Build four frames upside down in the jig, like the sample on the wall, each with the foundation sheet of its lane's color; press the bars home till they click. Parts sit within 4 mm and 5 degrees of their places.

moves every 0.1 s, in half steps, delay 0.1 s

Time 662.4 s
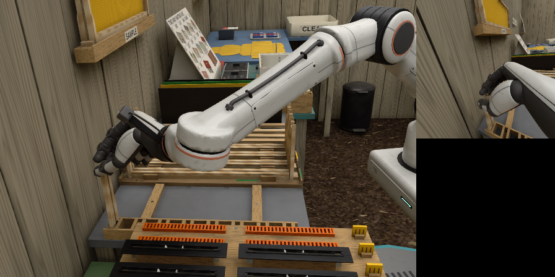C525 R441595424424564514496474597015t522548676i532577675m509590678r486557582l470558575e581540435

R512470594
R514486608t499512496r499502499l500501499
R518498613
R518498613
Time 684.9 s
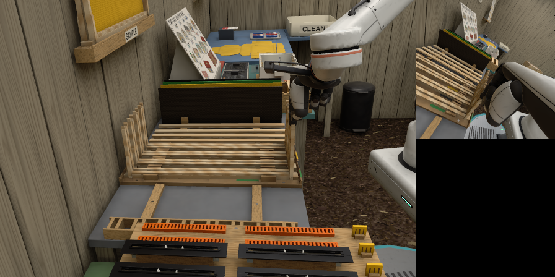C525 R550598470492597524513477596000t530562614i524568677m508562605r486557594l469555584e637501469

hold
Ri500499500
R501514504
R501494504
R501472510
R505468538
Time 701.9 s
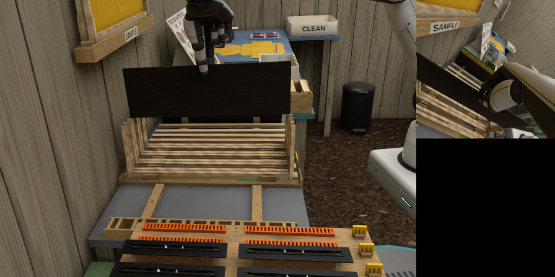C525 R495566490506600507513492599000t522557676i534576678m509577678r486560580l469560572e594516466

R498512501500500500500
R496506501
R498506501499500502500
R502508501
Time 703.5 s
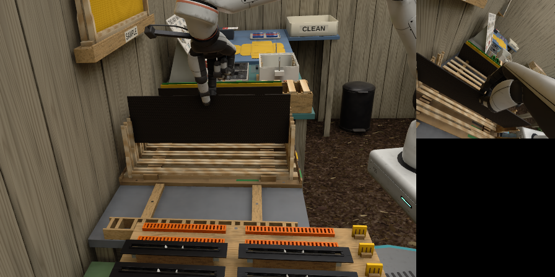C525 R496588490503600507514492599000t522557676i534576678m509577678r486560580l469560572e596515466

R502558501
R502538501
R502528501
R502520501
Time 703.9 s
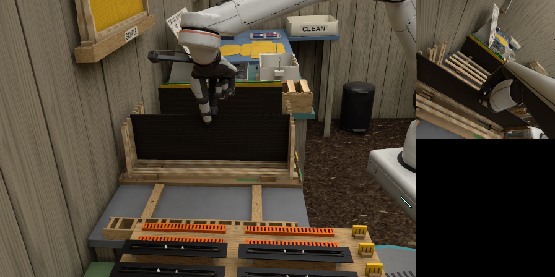C525 R496600490503600507514492599000t522557676i534576678m509577678r486560580l469560572e595516466

R502510501
hold
R502498499498500501500
hold
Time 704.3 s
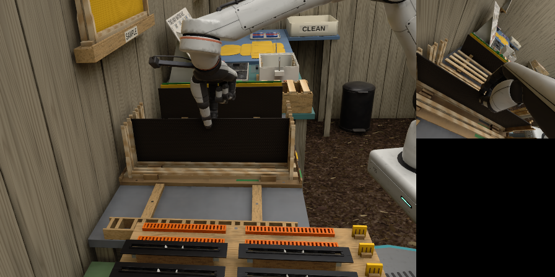C525 R496602490503600507514492599000t522557676i534576678m509577678r486560580l469560572e594516466

hold
R502500501t503513496i498492497m500493496
Rt501505499i499497499m500498499
Rt500499500i500501500m500501500
Rt500499500i500502500m499501500
Rt500499500i500502500m500502500
Rt500498500i500502500m500502500
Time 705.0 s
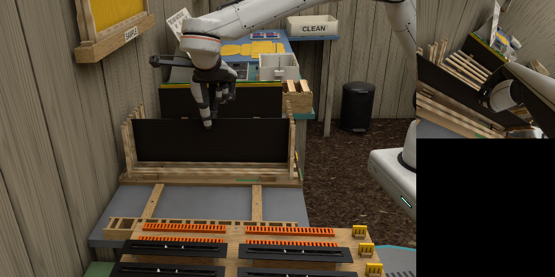C525 R496602490503600507514493599002t522555677i534577678m509578678r486560580l469560572e594516466

Rt500494500i500506500m500506500r500499502l500499502
Rm500505500r500496504
Rr500498508l501497507
Rr500499506l502496506
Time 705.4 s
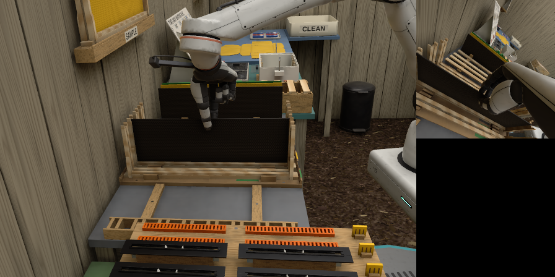C525 R496602490503600507514493599012t522550677i534583678m509583678r486559582l468559574e594516466

R501492502r500500504l501498507
R501466502r500500503l501499505
R503442510r500500503l500501504
R507446546r500500503l500500502
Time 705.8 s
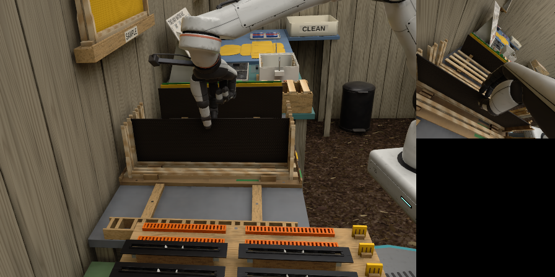C525 R496600490503600507514493599014t522549677i534584678m509584678r486557589l470555582e595516466

R512466584500498500500r500500503
R514486606r500500503l501500501
R515494610
R515500612502500501500
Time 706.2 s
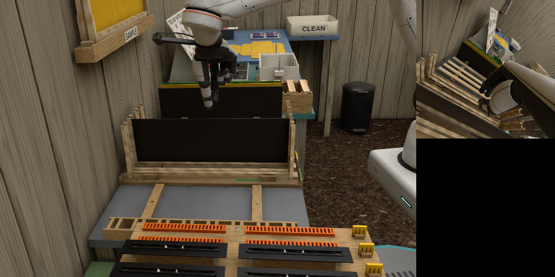C525 R498592505503600506513493599014t522549677i534584678m509584678r486557593l470555584e599513471

R514498608
R515498610
R513498611502498501500
R513500611
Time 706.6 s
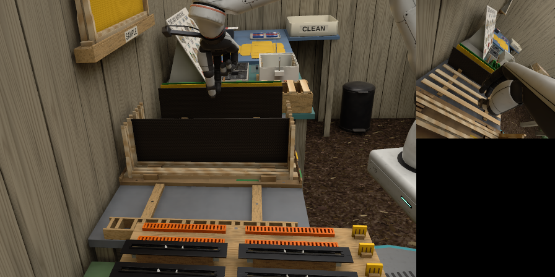C525 R500592528503600506513493599014t522549677i534584678m509584678r486557594l470556585e601512478

R515500610
R515498612
R515498610
R514500608
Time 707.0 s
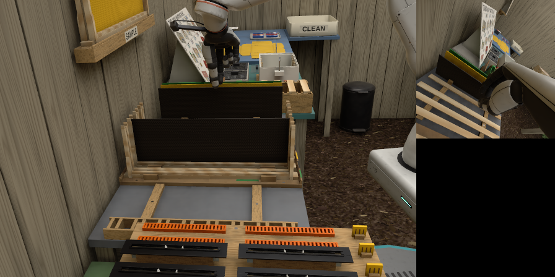C525 R503592552503600506512494599014t522549677i534584678m509584678r486557594l470556585e601513486

R515502610
R514508606503500503500
R513516602
R511522582
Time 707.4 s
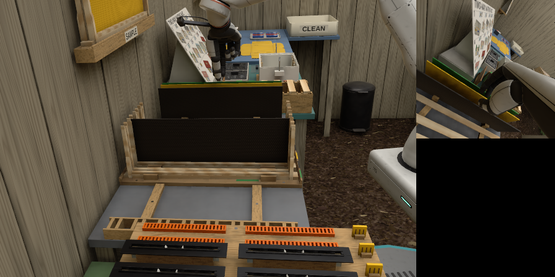C525 R506593576502600506512494599014t522549677i534584678m509584678r486557594l470556585e599516494

R507520554
R503510526504500501500
R502500508
hold
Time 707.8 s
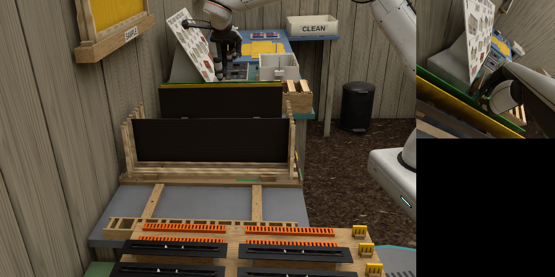C525 R508597589502600507512493599014t522549677i534584678m509584678r486557594l470556585e597519500

hold
hold
hold
R501498496
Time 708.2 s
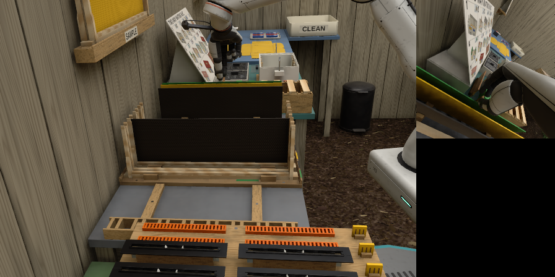C525 R507597589502600508512492599014t522549677i534584678m509584678r486557594l470556585e597519500

hold
hold
hold
R507514490
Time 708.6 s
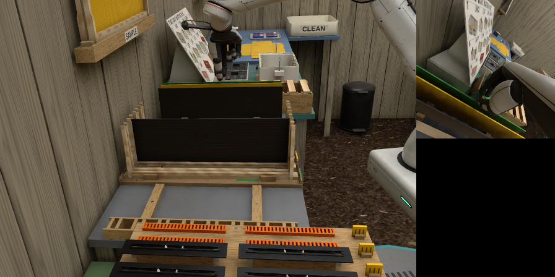C525 R507597588502600508512492599014t522549677i534584678m509584678r486557594l470556585e597519499

R509528481
R508532483
R502524493502498501500t500503500i500497500m500497500
R502516499t500505500i500495500m500495500
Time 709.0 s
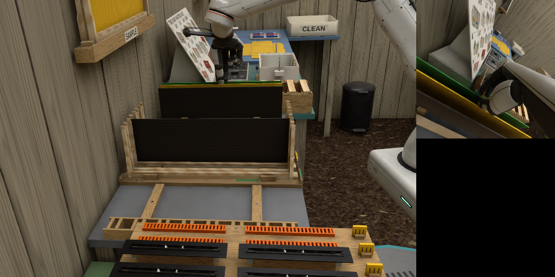C525 R508603586502600508512492599014t522549677i534584678m509584678r486557594l470556585e597518498

R502506499500500500500i500495500m500495500
R502500499t499505500i500495500m500495500
Rt499504500i500495500m500495500
Rt500504500i500495500m500495500
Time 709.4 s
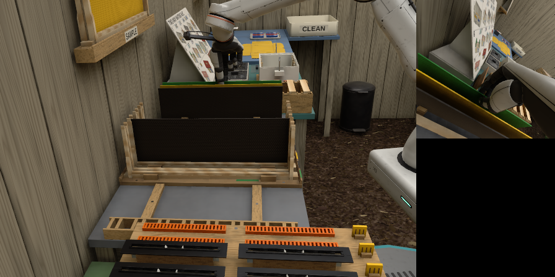C525 R508605586501600509511491599002t521555677i534578678m509578678r486557594l470556585e597518499

Rt501504498i499498499m500499499r500500499
Rt501512496i498496498m500497497r500500496l500500497
Rt502518493i498493497m499494496l501500496
Rt502518493i498492496m499492496r500500496
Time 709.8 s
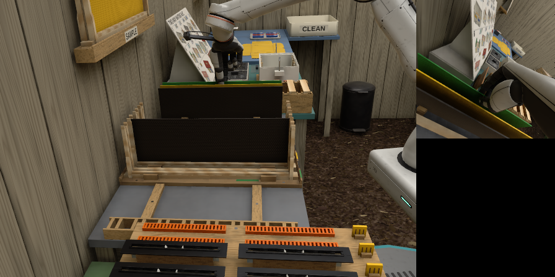C525 R508605586502600508511491599000t521556676i534576678m509577678r486557591l470556583e597518499

Ri498491496m499491496r500500496l501501496
R504492499t502517494r500500496
R503470497i498491497r500501496l500501497
R501442498r500501496l500501497
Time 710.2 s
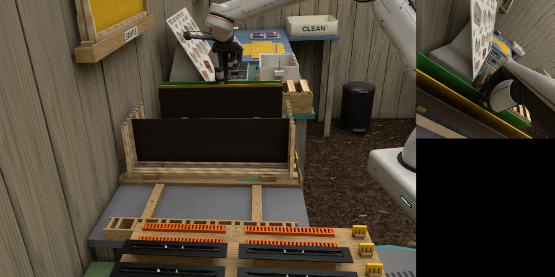C525 R508604586502600508511491599000t521557676i534576678m509576677r486557586l470557578e597518499

R501414498
R503398497r499501496l500501497
R501388498
R501386498r499501497l500501497
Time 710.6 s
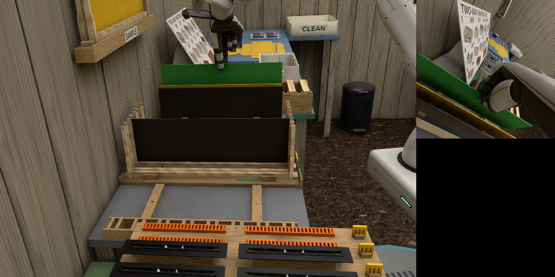C525 R508586586501600509512491599000t521557676i534576678m509576677r486558582l470558574e599516497

R502388493
R501394483r500502499l500501499
R496420449
R490448415
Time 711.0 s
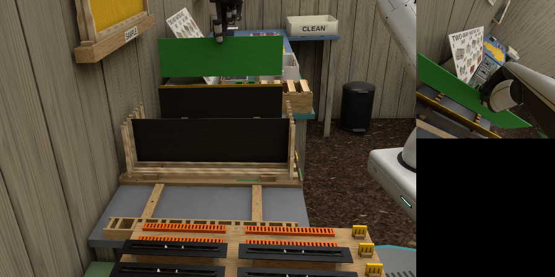C525 R508563583501600509511491599000t521557676i534576678m509576677r486560580l469559572e599516497

R489476395
R490492391499500498500
R488500387
R488500387
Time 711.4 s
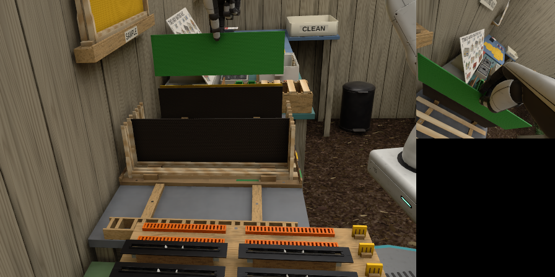C525 R505558561501600509511491599000t521557676i534576678m509576677r486560580l469560572e602513489

R489500389
R489502389497500497500
R488502387
R488500387
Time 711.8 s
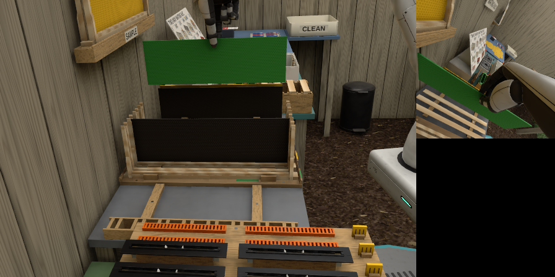C525 R502558537502600509511491599000t521557676i534576678m509576677r486560580l469560572e603511481

R489500389
R487500389
R487500389
R488500387497500497500
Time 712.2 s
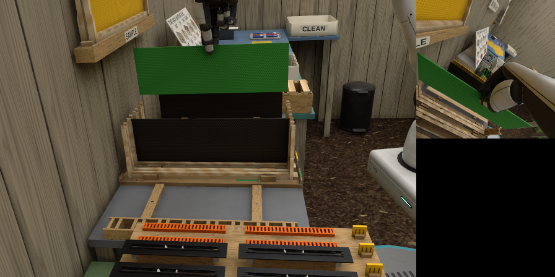C525 R499558513502600509511491599000t521557676i534576678m509576677r486560580l469560572e602511474

R489502389
R489502389
R489502397
R491502409
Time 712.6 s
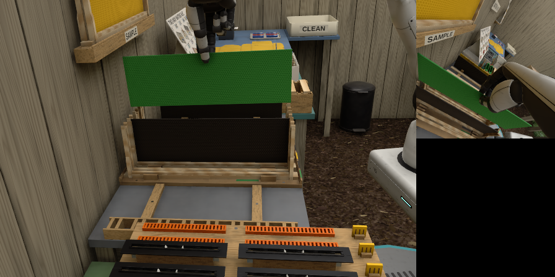C525 R495558487503600509511491599000t521557676i534576678m509576677r486560580l469560572e595515465

R493506433
R497512459
R501516481
R502518493
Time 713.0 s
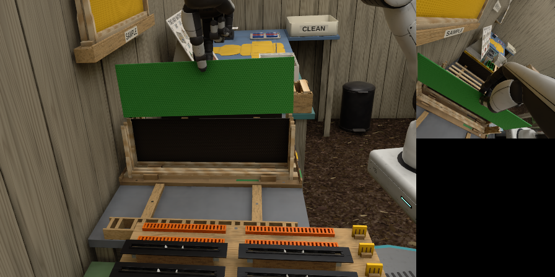C525 R494560476504600508511491599000t521557676i534576678m509576677r486560580l469560572e592518461

R502510499
hold
R502498501
hold
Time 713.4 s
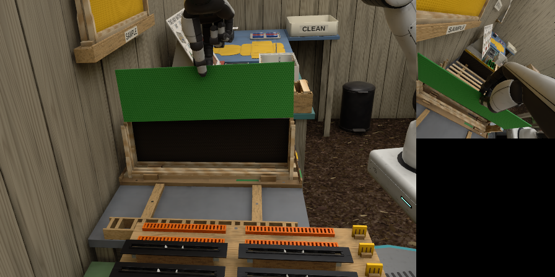C525 R494562476504600508511492599000t521557676i534576678m509576677r486560580l469560572e593518461

R502500501
R500506506501500498500
R498512509
R498514509501498498500
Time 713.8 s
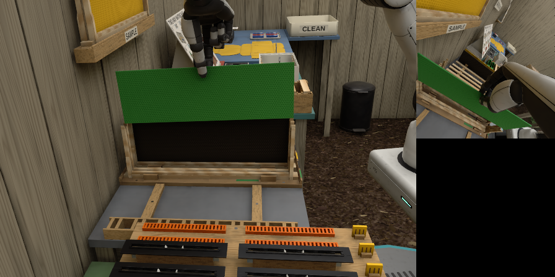C525 R494563476505600508511491599000t521557676i534576678m509576677r486560580l469560572e592518461

R502514506
R503514503
R502512501
R499510502
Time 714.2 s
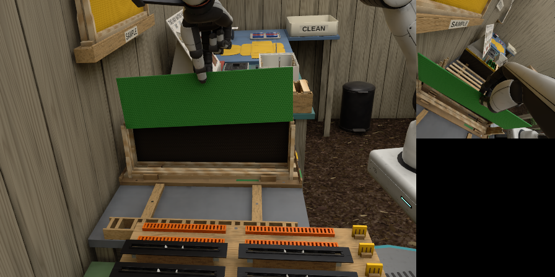C525 R494567477506599509510490599000t521557676i534576678m509576677r486560580l469560572e592518461

R496506501
R498506501501500502500
R504508501501502504500
R508510500500502506500
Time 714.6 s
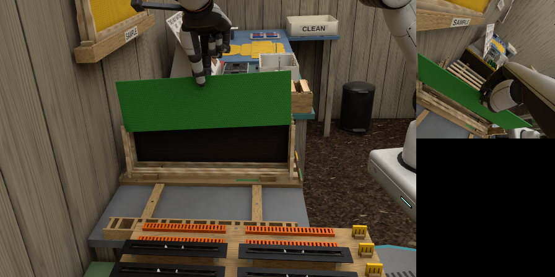C525 R493569477505599509511490599000t521557676i534576678m509576677r486560580l469560572e592518461

R508508500
R506504500
R504500501501500502500
hold
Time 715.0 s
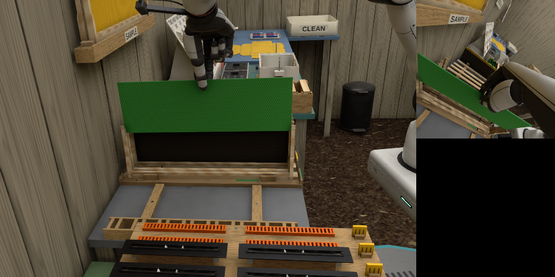C525 R494571477503600509511491599000t521557676i534576678m509576677r486560580l469560572e594516461

hold
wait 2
R503498503
R502498506
hold
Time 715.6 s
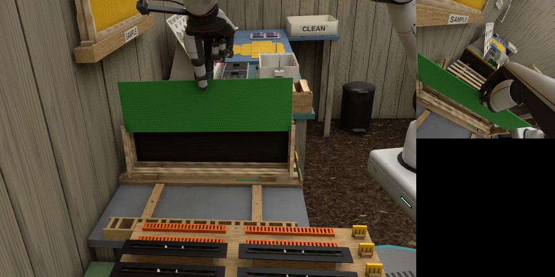C525 R494571477502600510511490599000t521557676i534576678m509576677r486560580l469560572e595516461

hold
hold
R504526501
R504554501
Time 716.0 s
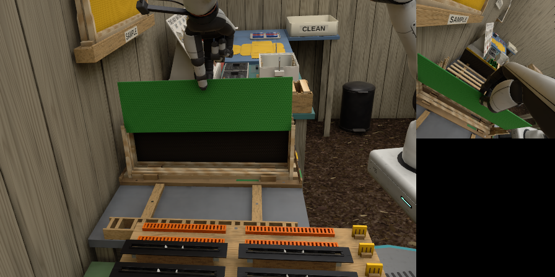C525 R494571478502600509511490599000t521557676i534576678m509576677r486560580l469560572e595516461

R502574499
R504576499
R504580499501500502500
R504574499
